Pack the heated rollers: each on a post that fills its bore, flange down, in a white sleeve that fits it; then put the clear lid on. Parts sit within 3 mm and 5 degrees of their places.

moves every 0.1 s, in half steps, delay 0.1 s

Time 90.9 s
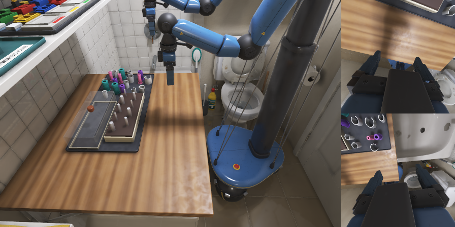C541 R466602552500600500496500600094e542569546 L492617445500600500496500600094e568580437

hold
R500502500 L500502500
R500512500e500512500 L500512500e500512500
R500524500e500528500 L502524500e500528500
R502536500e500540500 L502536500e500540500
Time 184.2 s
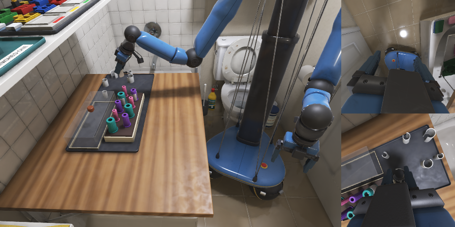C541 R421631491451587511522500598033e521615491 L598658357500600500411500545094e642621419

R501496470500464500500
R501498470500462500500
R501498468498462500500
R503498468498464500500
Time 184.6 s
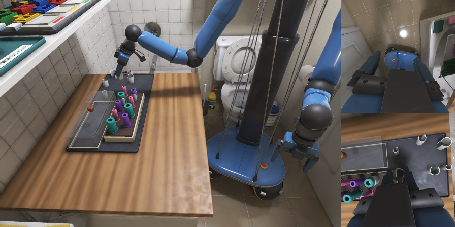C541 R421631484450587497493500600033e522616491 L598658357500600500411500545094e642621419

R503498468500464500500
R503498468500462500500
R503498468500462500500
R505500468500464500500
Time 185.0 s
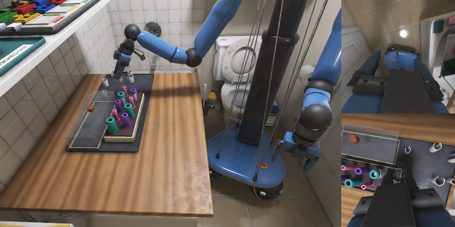C541 R422630477453587483465500594033e521615492 L598658357500600500411500545094e642621419

R505500468498464500500
R505498468498462500500
R505498468500462500500
R505498468500462500500
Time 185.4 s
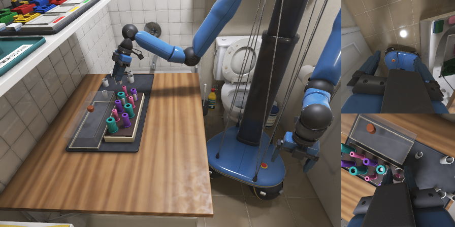C541 R423630470460587470440500580033e519614492 L598658357500600500411500545094e642621419

R507498469500464500500
R507498471500464500500
R507498471500462500500
R507498471500462500500
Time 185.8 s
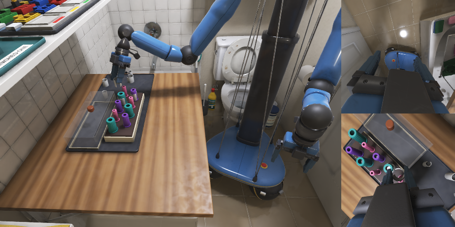C541 R424630463470587460420500560033e515612491 L598658357500600500411500545094e642621419

R507498471500464500500
R507498471500464500500
R505498470498462500500
R507498471498462500500
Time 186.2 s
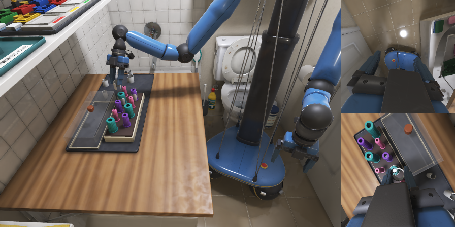C541 R425630456483587453406500535033e510608490 L598658357500600500411500545094e642621419

R506498473500464500500
R508498473500464500500
R509498471500462500500
R506496473500462500500
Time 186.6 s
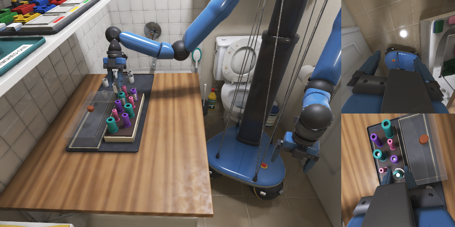C541 R427630450497586450400500507033e505604488 L598658357500600500411500545094e642621419

R506498475500464500500
R508500473500464500500
R508498473500464500500
R506498475500462500500
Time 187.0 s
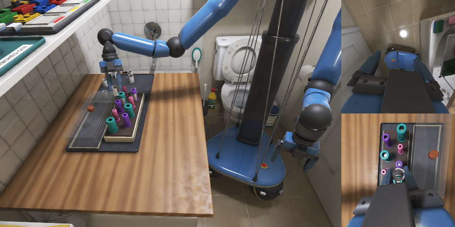C541 R428629444511586451402500478033e499598485 L598658357500600500411500545094e642621419

R506500475500462500500
R506502477500464500500
R505504481500472500500
R504506484500478502500
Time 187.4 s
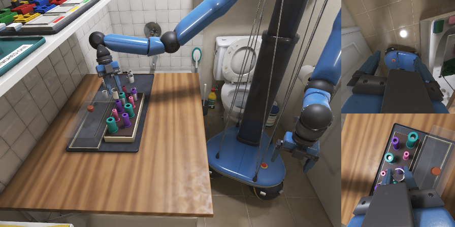C541 R429630438525586456412500452033e493590480 L598658357500600500411500545094e643621419

R503506492500488502500
R500506498500496500500
hold
hold
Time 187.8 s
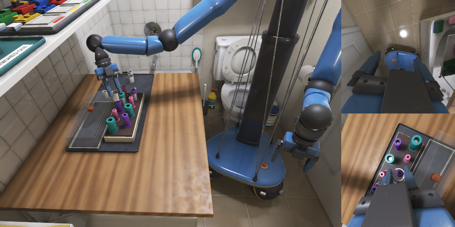C541 R430631437528586458417500445033e491587478 L598658357500600500411500545094e642621419

hold
R500510500500498500500
R498522502
R498530502500498500500
R500534502
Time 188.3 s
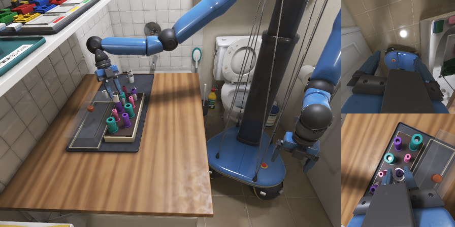C541 R429634437528586458417500444033e491586478 L598658357500600500411500545094e642621419

R500546500
R500558500
R500552500
R500538500502500500510
